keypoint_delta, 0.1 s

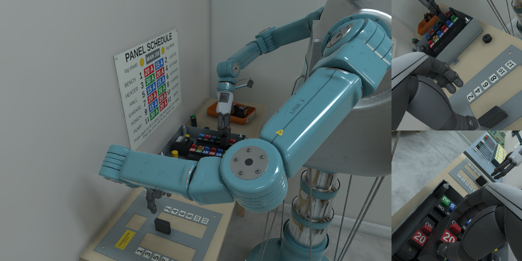R 97 511 864, 2 100 -1, -33 0 -94, 37, tips 15 20 124, 23 72 125, 6 72 125. L -113 530 525, 0 100 0, -39 0 -92, 52, tips 15 -13 124, 24 -80 126, 6 -80 126. Base. Camera 631, -2 51 86, 100 3 0

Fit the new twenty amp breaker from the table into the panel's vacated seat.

R500499500495501487505501515t503536488i498481495m499482493 L495529489497500494501500502t500500500i500500500m500500500 B500500500
